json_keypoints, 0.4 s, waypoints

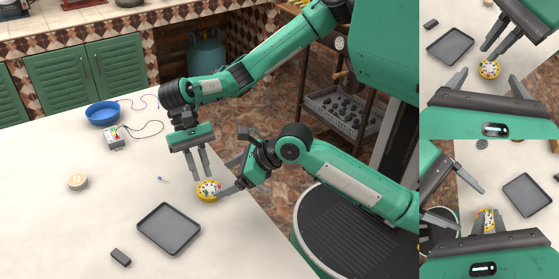R 688 -127 78, 10 60 -79, 99 -17 0, 21. L 644 -88 68, 47 -57 -68, -77 -64 0, 96. Camera 1008 416 686, -42 -66 -62, -82 57 -5
{"right": {"points": [675.3, -199.1, 172.5, 667.4, -123.2, 77.7, 707.8, -130.0, 77.7]}, "left": {"points": [587.4, -19.6, 148.7, 599.4, -124.7, 67.6, 688.5, -50.4, 67.5]}}

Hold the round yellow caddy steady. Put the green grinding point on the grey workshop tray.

{"right": {"points": [677.5, -188.1, 138.1, 669.6, -112.2, 43.2, 710.0, -119.0, 43.3]}, "left": {"points": [601.7, -53.0, 100.4, 623.5, -155.6, 19.1, 703.9, -76.2, 19.1]}}
